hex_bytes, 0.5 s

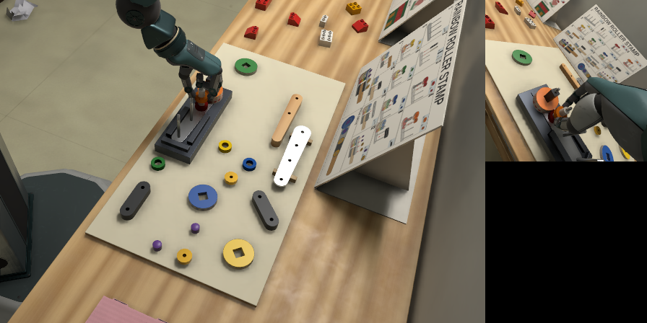R -22 689 732, -1 100 0, 100 1 -3, 11, tips 15 29 124, 15 67 125, 6 44 63. Base. Camera 763, 7 78 63, 100 -10 0

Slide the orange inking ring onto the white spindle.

800804898800800800C7A7FC7438167EE8B38178007F9820800800800
